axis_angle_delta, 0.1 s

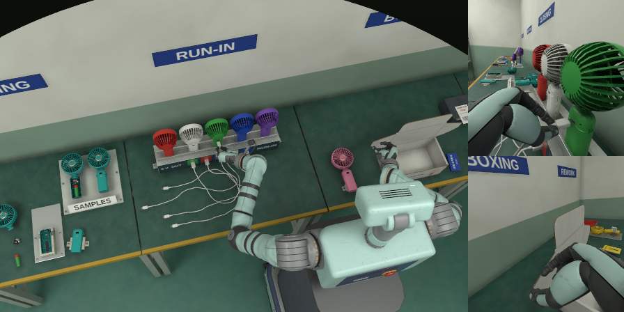R 392 -247 255, 75 25 -62, 31 -95 -1, 14, tips 13 21 105, 13 58 105, 6 37 62. L 557 354 164, 77 10 -63, 3 -99 -12, 0, tips 13 -33 104, 14 -47 105, 5 -38 52. Base. Camera -229 516 1894, 39 -11 -91, -23 -97 2

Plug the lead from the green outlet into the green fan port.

right position: 0.0 0.0 0.0; gripper: 1.4; thumb: 0.0 0.0 0.0; index: 0.0 0.0 0.0; middle: 0.0 0.0 -0.1
left position: 0.4 -0.1 0.1; rotation: -0.39 0.65 -0.65 0.1; thumb: 0.0 -0.7 -0.2; index: 0.1 0.6 -0.2; middle: 0.0 0.0 0.0
base: 0.0 0.0 0.0
